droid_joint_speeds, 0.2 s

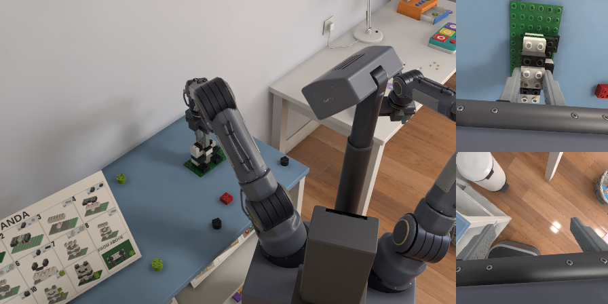R joints -11 21 16 96 -32 53 20, 509 -82 219, 37 13 -92, 33 -95 -1, 110. L joints 41 17 2 90 -19 61 -59, 368 519 108, 0 0 -100, -45 -89 0, 30. Torso joints 412. Base. Camera -766 27 1193, 69 24 -68, 30 -95 -3

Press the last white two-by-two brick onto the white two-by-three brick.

[0.00, 0.00, 0.00, 0.00, 0.00, 0.00, 0.00, 0.00, 0.01, 0.01, 0.00, 0.02, 0.00, -0.03, 0.00, 1.00, 0.000, 0.000, 0.000, 0.00]
